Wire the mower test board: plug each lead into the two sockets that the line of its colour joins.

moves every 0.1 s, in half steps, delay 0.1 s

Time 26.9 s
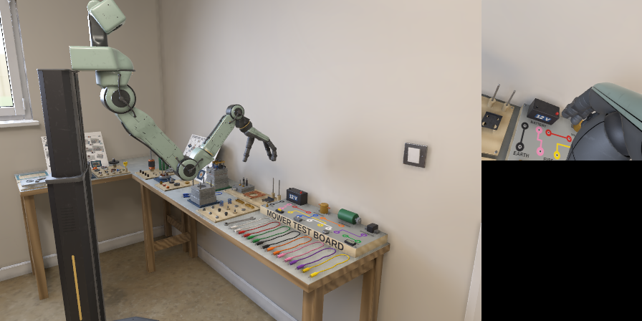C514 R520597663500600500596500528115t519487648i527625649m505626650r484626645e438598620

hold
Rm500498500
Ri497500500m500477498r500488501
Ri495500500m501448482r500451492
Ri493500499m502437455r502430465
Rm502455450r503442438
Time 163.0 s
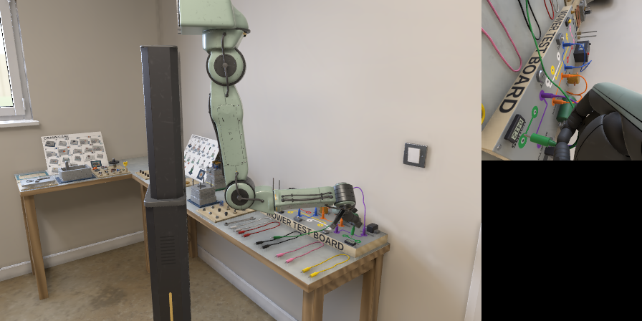C514 R615642566574563523470501595000t523546629i525562631m508554575r486551568e500594525

R517516525
R505508511501500495500
hold
hold
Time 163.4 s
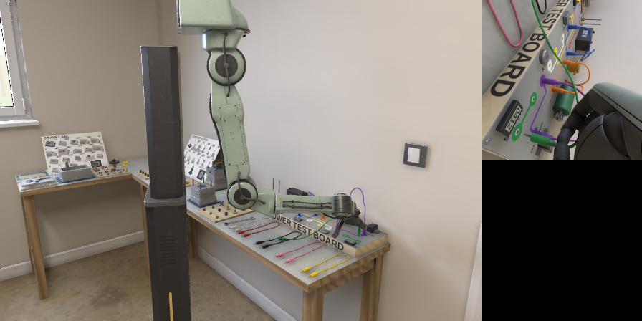C514 R619644570580556524471500596000t523546629i525562631m508554575r486551568e500594526

hold
hold
R499504498
R499506498
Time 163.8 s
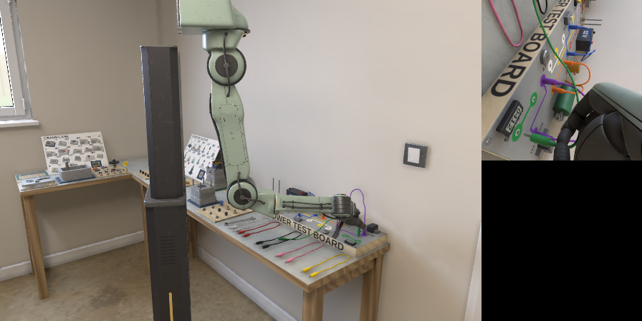C514 R619644570580556524471500596000t523546629i525562631m508554575r486551568e500594526

R499508498
R500508500
R500508500
R500508500
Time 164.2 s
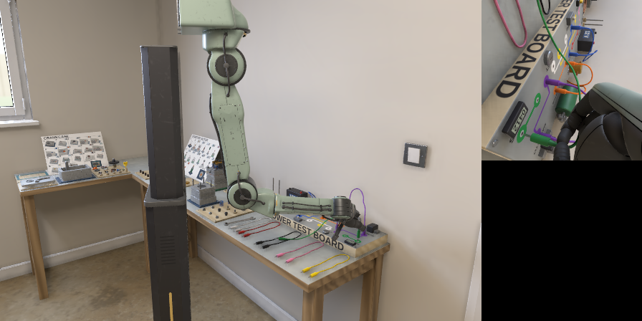C514 R619646570580556524471500596000t523546629i525562631m508554575r486551568e500594526

R500508500
R500510500
hold
hold
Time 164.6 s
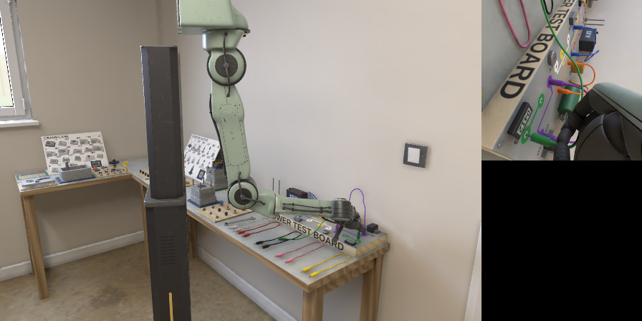C514 R619648570580556524471500596000t523547629i525562631m508554575r486551568e501594526

hold
R499504503
R499506503
R501514502
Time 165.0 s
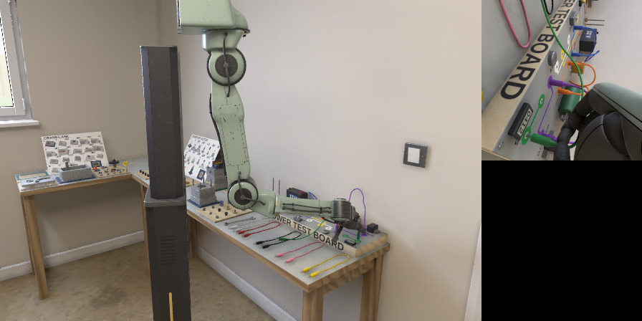C514 R618648570580556524471500596000t523547629i525562631m508554575r486551568e501594526

R502526499
R501530497
R498532497
R500530496
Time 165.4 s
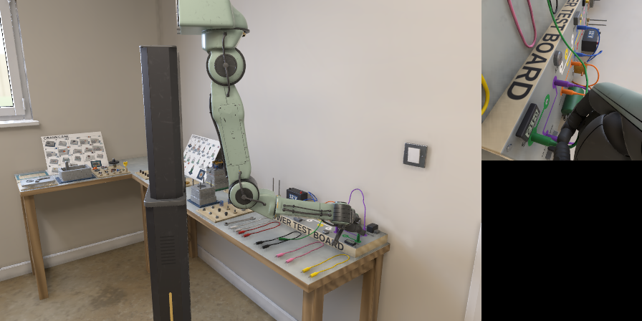C514 R619650570580555524471500596000t523547628i525562630m508554575r486551568e502594526

R498528497
R499520498
R498512501
R498504501
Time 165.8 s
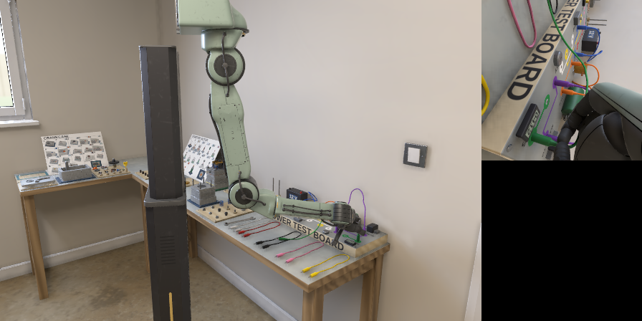C514 R619650570580556524471500596000t523547628i525562630m508554575r486551568e502594526

R499498503
R499496503
hold
Rt503522487i505479485r500501499
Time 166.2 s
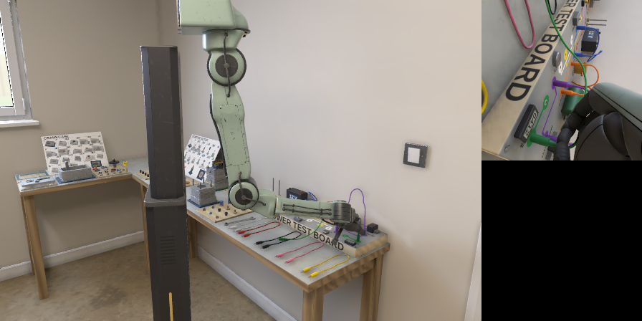C514 R619650570579556523471500596000t523547629i525562631m508554575r486551568e501594526

Rt502518489i504483488m500501498r500501498
Rt501514492i503486491r500501498
Rt501512493i503488492
R499500498t501511494i502490493m500499501r500500501
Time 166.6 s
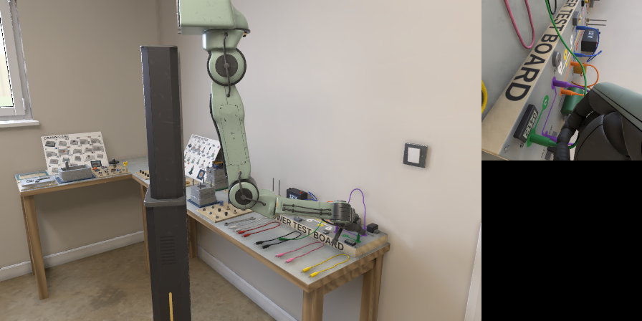C514 R619650570580556524471500596000t523546629i525562631m508555574r486552566e501594526

R497500499t501504496i501498496m500499506r500498506
R495500499t500496499i499508499m500496510r500498509
R495500499t499493500i498511500m500497511r500497511
R489498497t499493501i497510501m500499509r500498508
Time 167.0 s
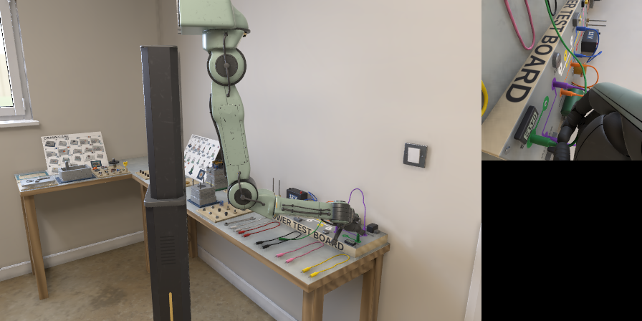C514 R618650570580556524471500596000t523543628i525569630m508551584r487550575e500594526

R478496495m500502506r500499505
R470492493501502506500t500499500i499501500
R464486494500504516500
R453482500498506527500
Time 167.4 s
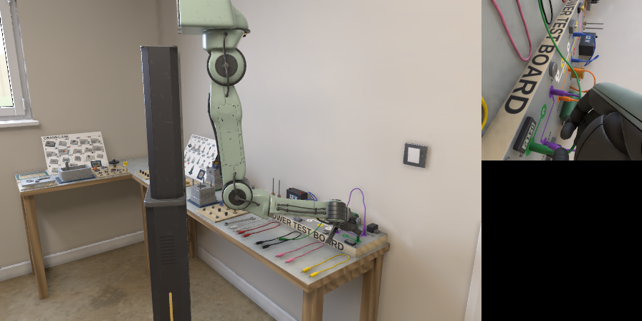C514 R611648569577560523473498596005t522539629i524574631m508553589r487549580e494594526

R440482509498508539500
R430486517499510545500
R426496524499512548500
R428502528496512547500
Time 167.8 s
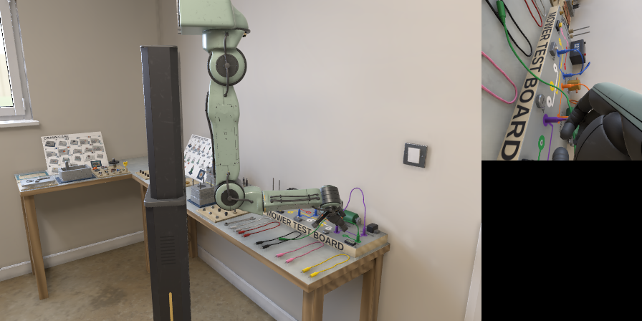C514 R595646572555582516482493598005t522539628i524574631m508553589r487549580e488595525

R427508530496510547500
R426512533497512549500
R426514533497512549500
R429518534499512548500
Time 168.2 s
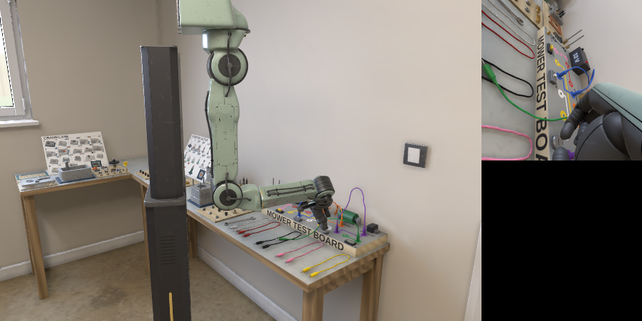C514 R578649578524597509494492599005t522539628i524574631m508553589r487549580e487595525

R430522535499512548500
R432526534499512548500
R435530532497512549500
R442536531498510546500
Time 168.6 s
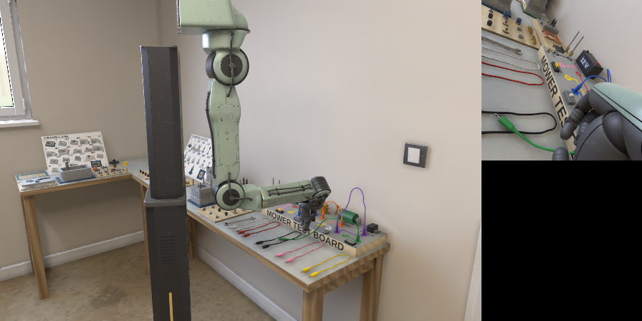C514 R561655586488599506507494600005t522539628i524574631m508553589r487549580e489595526

R449544528497510544500
R463542520498510539500
R478534511499508529500
R489522505499506517500
